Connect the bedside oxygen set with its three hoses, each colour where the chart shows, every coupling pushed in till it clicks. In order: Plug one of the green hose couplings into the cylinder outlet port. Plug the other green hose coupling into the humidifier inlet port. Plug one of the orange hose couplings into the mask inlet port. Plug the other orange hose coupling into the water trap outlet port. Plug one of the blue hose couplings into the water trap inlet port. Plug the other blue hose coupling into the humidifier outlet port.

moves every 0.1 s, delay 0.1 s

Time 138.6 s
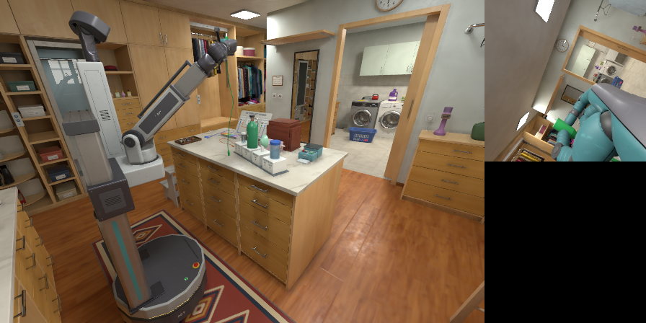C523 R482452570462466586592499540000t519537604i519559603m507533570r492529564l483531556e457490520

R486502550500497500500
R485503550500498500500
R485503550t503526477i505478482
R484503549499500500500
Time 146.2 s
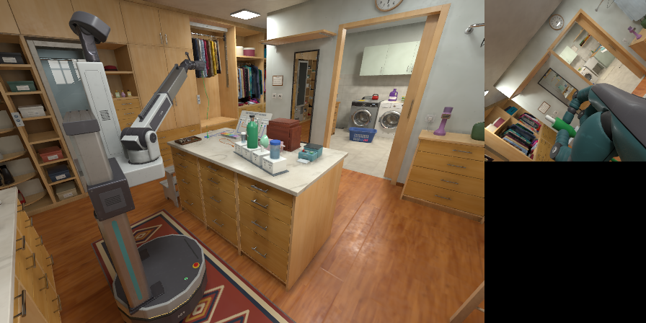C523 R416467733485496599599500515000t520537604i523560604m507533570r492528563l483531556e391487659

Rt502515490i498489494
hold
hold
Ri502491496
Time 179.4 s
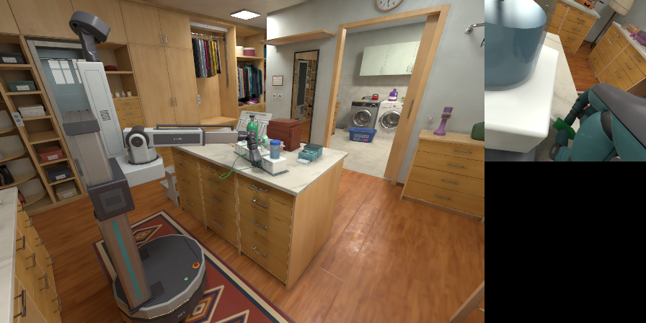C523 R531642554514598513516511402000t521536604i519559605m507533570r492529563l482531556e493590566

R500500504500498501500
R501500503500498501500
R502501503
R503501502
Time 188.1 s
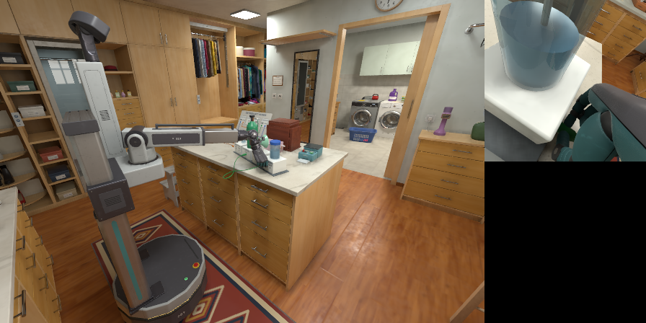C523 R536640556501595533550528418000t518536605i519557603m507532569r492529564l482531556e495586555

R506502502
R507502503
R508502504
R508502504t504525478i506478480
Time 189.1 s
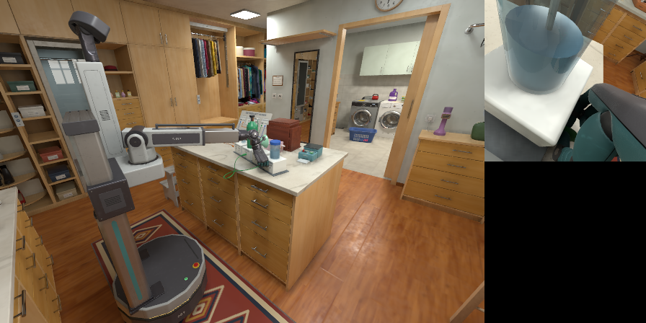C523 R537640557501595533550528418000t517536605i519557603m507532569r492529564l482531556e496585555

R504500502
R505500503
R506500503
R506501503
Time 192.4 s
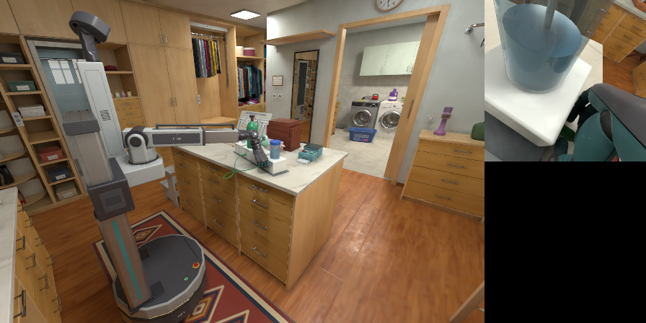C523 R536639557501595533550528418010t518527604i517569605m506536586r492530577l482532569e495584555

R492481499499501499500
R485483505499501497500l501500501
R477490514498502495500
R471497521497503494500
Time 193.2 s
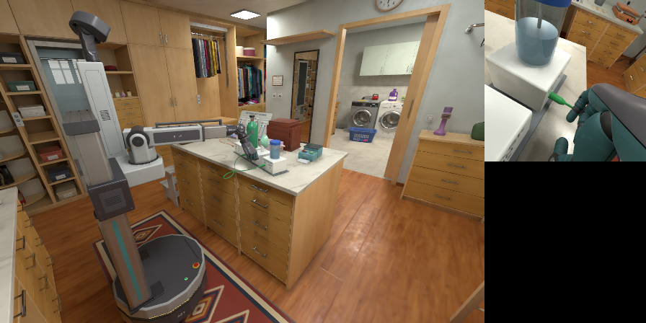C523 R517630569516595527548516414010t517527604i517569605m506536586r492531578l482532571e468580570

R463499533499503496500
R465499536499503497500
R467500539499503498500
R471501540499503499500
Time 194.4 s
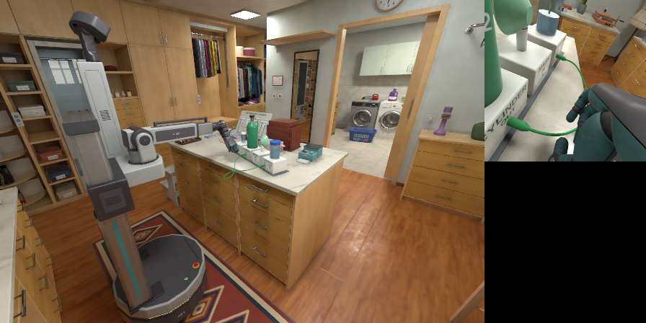C523 R490629602526594520541508409010t517527604i517569605m506536586r492531578l482532571e445581599

B500502499
B500507496
B500514492
B500521488
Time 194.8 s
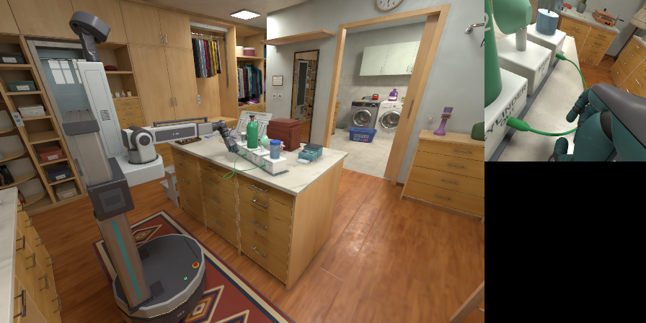C523 R490629602526594520540509409010t517527604i517569605m506536586r492531578l482532571e444581600

B500527484
B500532481
B500538478
B500543474
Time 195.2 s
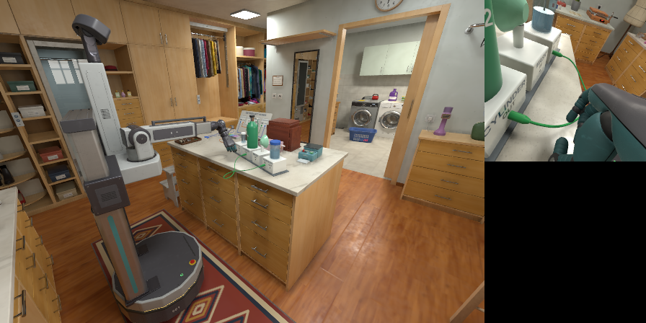C523 R487629605527594519535509407010t517527604i517569605m506536586r492531578l482532571e441581605

B500548471
B501553469
B501556467
B501559465
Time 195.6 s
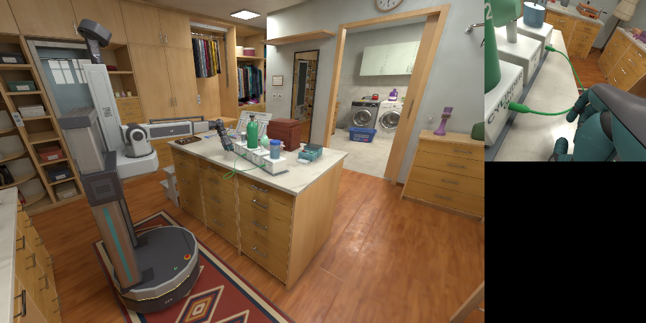C523 R482629611529594516526508404010t517527604i517569605m506536586r492531578l482532571e437581615

R501501500500501500500 B501562464
B501564463
R501502501 B501565462
B501565461
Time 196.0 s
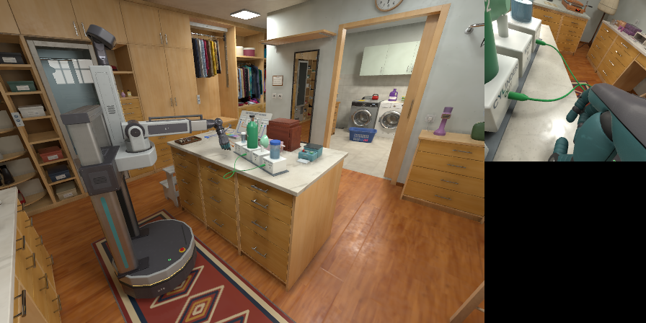C523 R476629618530594513514509401010t517527604i517569605m506536586r492531578l482532571e432581627

B501565461
B501564462
B501563463
B501560465
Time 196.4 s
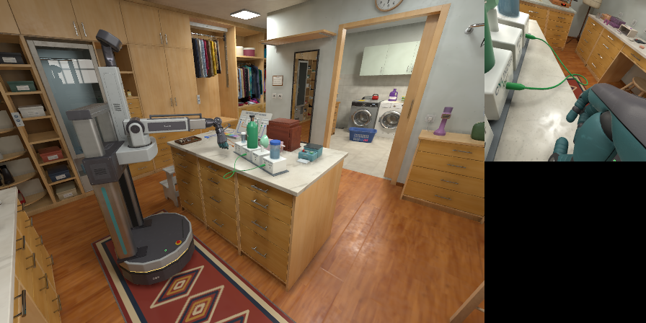C523 R472629625532594509503508400010t517527604i517569605m506536586r492531578l482532571e429581639

B501557467
B501554468
B500550470
B500545473
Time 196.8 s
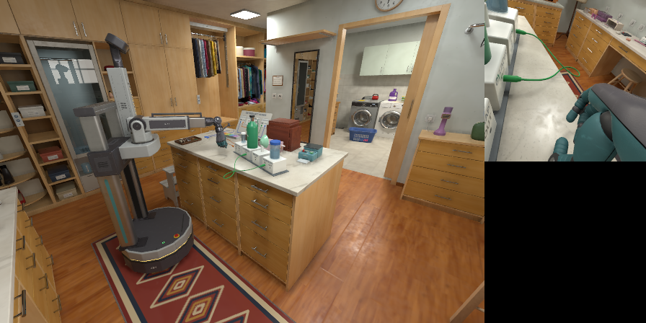C523 R469629632532594506493508401010t517527604i517569605m506536586r492531578l482532571e428581650

B500540477
B500535480
B500529483
B500522487
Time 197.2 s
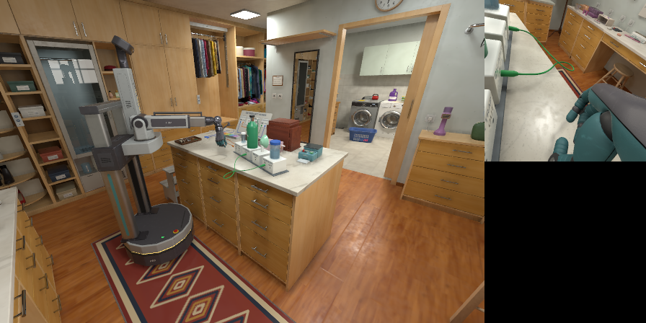C523 R467629636533594504487508401010t517527604i517569605m506536586r492531578l482532571e427581657

B500516491
B500509494
hold
hold
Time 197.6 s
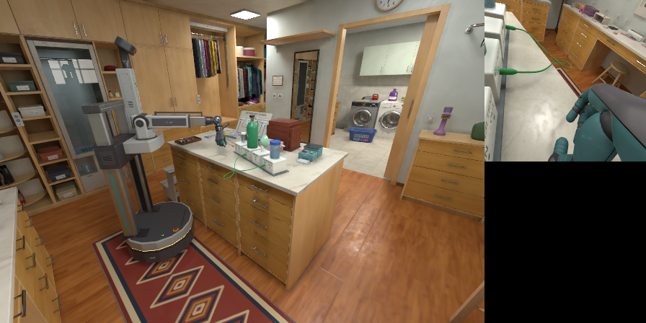C523 R467629637533594503485508402010t517527604i517569605m506536586r492531578l482532571e427581659

hold
hold
hold
hold
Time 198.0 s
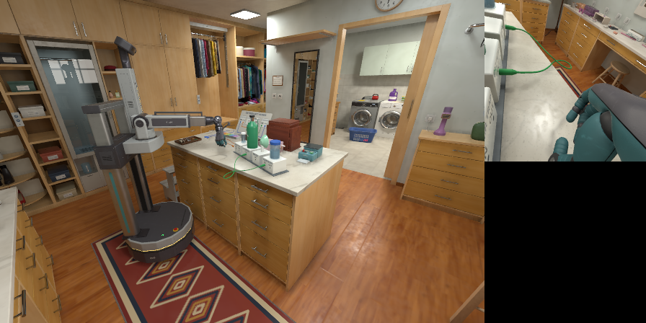C523 R467629637533594503485508402010t517527604i517569605m506536586r492531578l482532571e427581659

R499502510500501500500
R498502523501502500500
R498503536501503501500
R499504544501503501500
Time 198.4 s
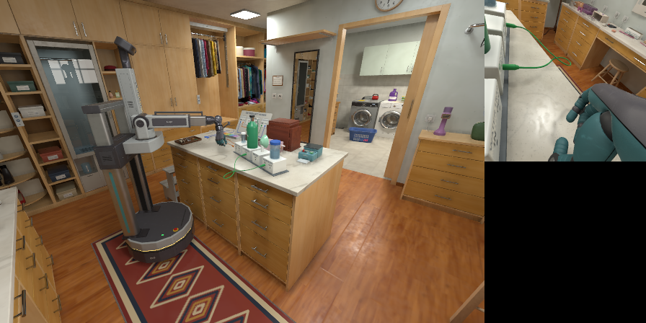C523 R466629647533594503482509402010t517527604i517569605m506536586r492531578l482532571e428581667

R502505548501504501500
R504505549501504501500
R505505550501504501500
R504504549500505501500
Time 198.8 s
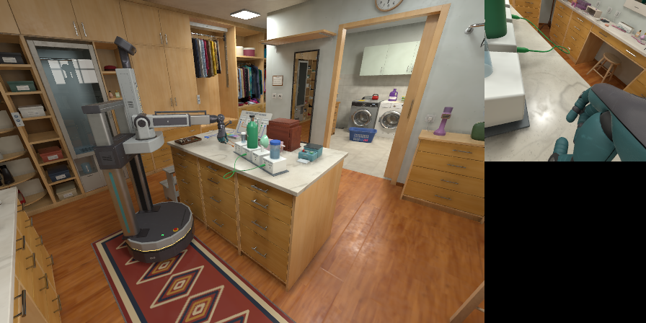C523 R468631668532595501476510403010t517527604i517569605m506536586r492531578l482532571e433582686

R504504548498506501500
R504504547497506500500
R504504545496505500500
R504503540495505501500
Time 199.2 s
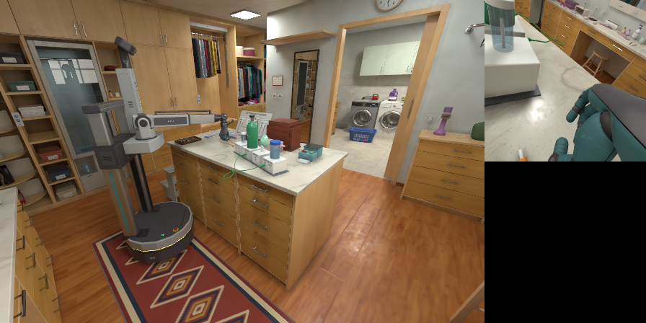C523 R470632689531595494467505406010t517527604i517569605m506536586r492531578l482532571e439584708

R503503530496504501500
R502502520498503500500
R501502510499502500500
hold
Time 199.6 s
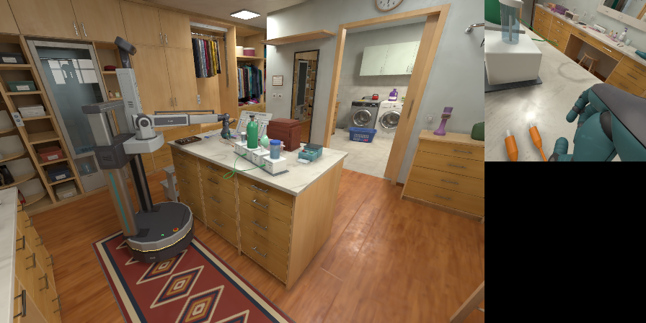C523 R471632699530595488462500407010t517527604i517569605m506536586r492531578l482532571e442586719

R501501499
hold
hold
hold
R506507496
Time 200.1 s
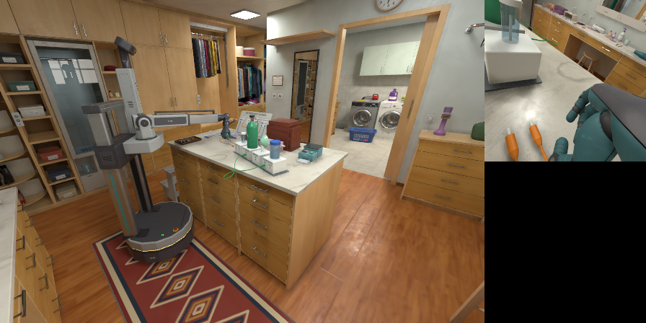C523 R471632699530595488462500407010t517527604i517569605m506536586r492531578l482532571e443586719

R512514494500499500500
R516520492500498500500
R517525491
R514525491501499500500
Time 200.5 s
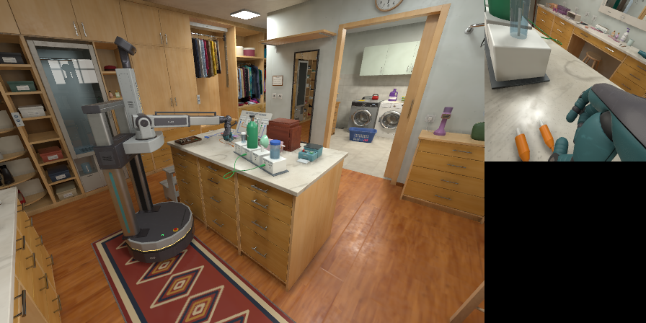C523 R477640696530595488464500407010t517527604i517569605m506536586r492531578l482532571e448593717

R509522493501499500500
R505518495500499500500
R503515496
R501513497
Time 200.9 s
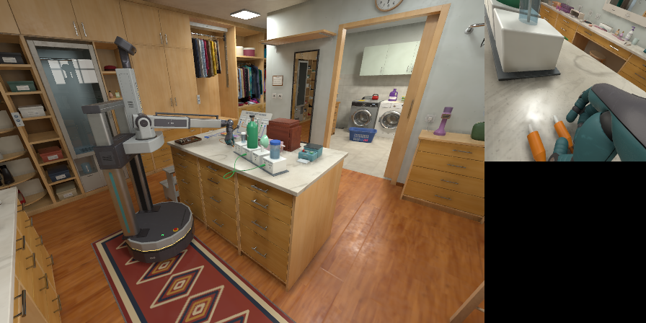C523 R480648694530595489465500406010t517527604i517569605m506536586r492531578l482532571e450600715

R500510499
R500506500
R501504500
hold
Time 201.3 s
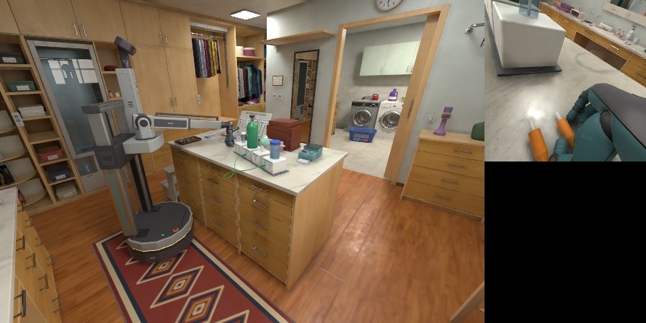C523 R480650693530595488465500406010t518527604i518568604m506536587r492531578l482532571e450602715

hold
hold
R501503500t500503500i500498500
R501502500t500505500i500496500
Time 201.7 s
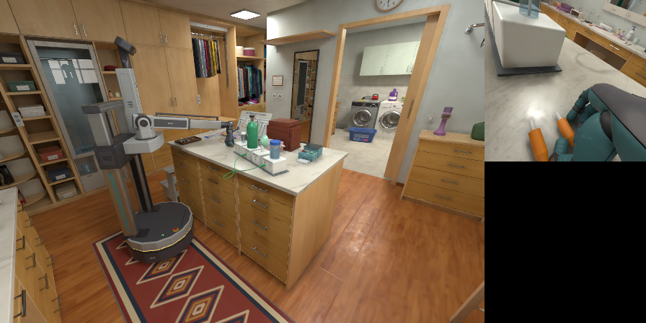C523 R480650693530595488465500406010t518527604i518568604m506536587r492531578l482532571e450602715

hold
Ri500496500
Ri501496500
Rt500502500i501496500
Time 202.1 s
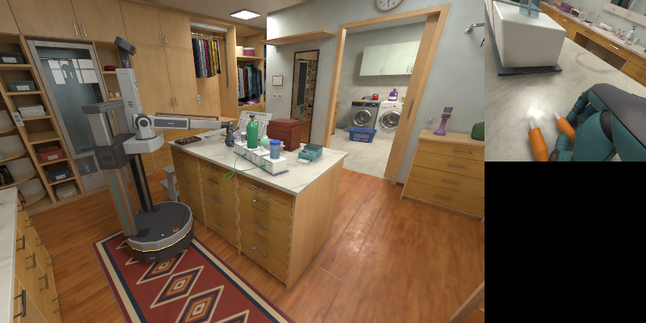C523 R480650694530595489465500406004t518532604i518564604m506536587r492531578l482532571e450602715

Rt500498500i500500501
R501500499t500508496i501491495m500499498r500499498l501500498
R501493499t502518490i504482488m500498496r500499496l501499497
R500484499t503522487i505480485m500498496l502499496
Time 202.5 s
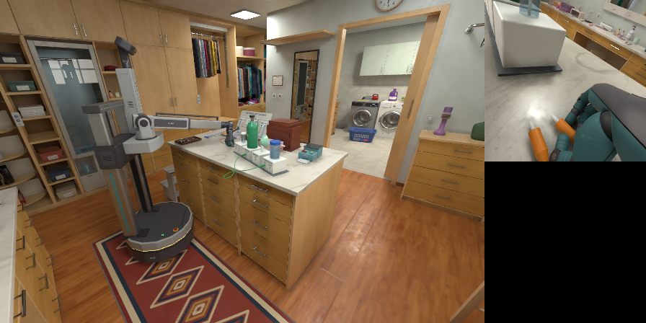C523 R480648694530595489465500406000t518534602i519559603m506535585r492531577l482532569e450600715

R499472496500499500500t502515492i503487492m500498496r500499496l502499496
R498463492501498500500t501515493i502489495m500498496r500499496l502500496
R497457486501496500500t501512494i502492497m500499496r500499496l501499496
R495455481501495500500t501515492i502488494m500499496r500499496l501499496
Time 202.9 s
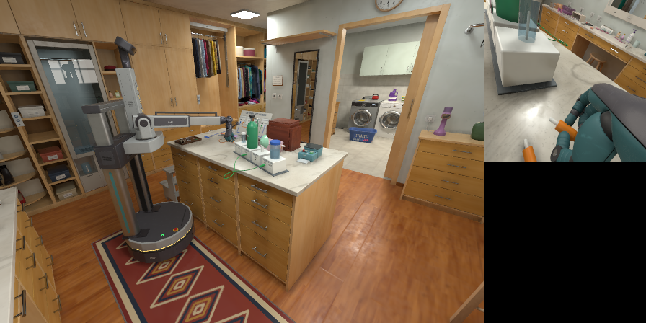C523 R479633691531595491468501405000t518536604i521559603m506533580r492530573l484531564e447586711

R493456476501495500500t502513491i501489493m501499496r500499496l501499496
R491458473501494499500t502515489i501486490m501499496r500499496
R491461470501494499500t503518487i502484489m500499496r500499496
R492464466500494500500t503520485i504482487m500499496r500499496l500501499
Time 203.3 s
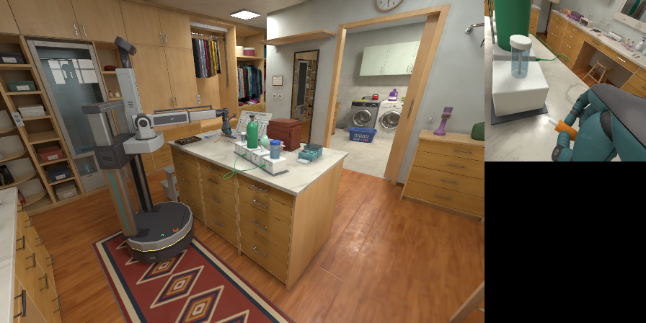C523 R475614680532595495477503403000t518536604i519558603m507532575r492528569l484529560e439569699

R493470461500493500500t504523482i505481485m500500496r500500496l500501499
R496476457500493500500t504525480i505479483l500501499
R500483454499493500500t503523482i504481486m500501498r500500497l500501499
R506489452499492499500t503522482i504482487m500500498r499500497l500501499
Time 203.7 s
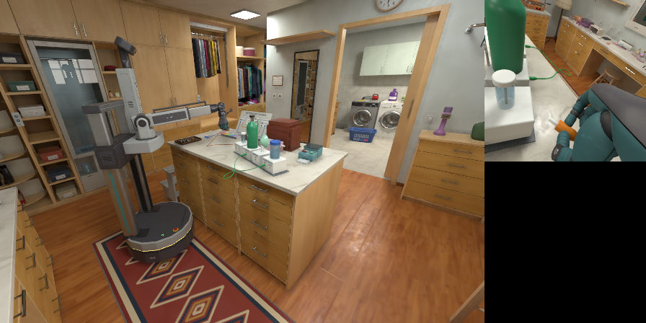C523 R472602662532595499487503401000t518536605i519558603m507532571r492528566l483531557e433560682

R511495451499492499500t503522481i504481486
R515499452498493499500t504524479i505479484m500500499
R519502453498493499500r500501498
R521504453499492499500
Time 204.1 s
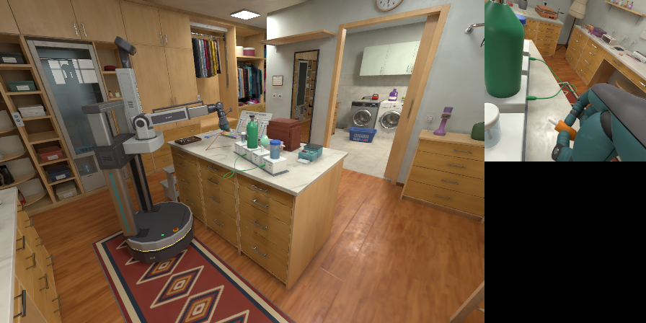C523 R477600641533594501499501400000t518537605i519558603m507532570r492528564l483531556e433559663

R522505453499492498500t503524478
R522505454498493498500
R522505454499493498500
R522506454499493499500
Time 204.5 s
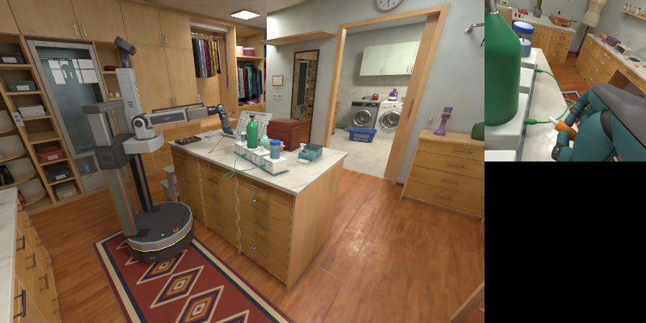C523 R485602620534594504511500401000t519537605i519558603m507532569r492529564l483531556e437561644

R522508454499492499500
R522509455500492498500
R522511455501492498500
R523513457502492499500
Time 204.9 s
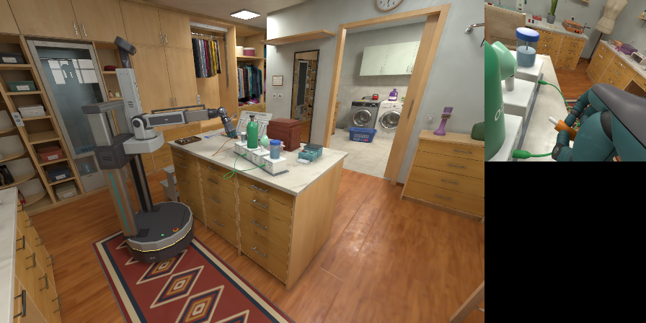C523 R494605601534594508523500403000t519537605i519558603m507532570r492529564l483531556e442563625

R523518459503492499500
R523524462503492499500
R521531467504492500500
R520537472504492501500
